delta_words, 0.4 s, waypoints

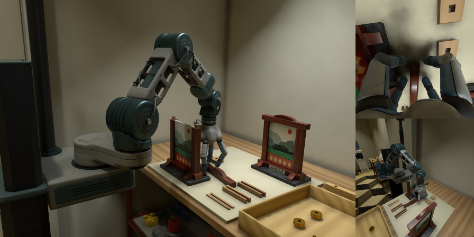R 125 439 1129, 0 100 0, 95 0 -32, 62, tips 0 -40 157, 40 0 158, 0 41 157, -41 0 158. Camera 482, 0 22 97, 100 -1 0

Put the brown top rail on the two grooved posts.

R right 25 up 14 near 57 cw 2t500499500i500500500m500500500r500500500
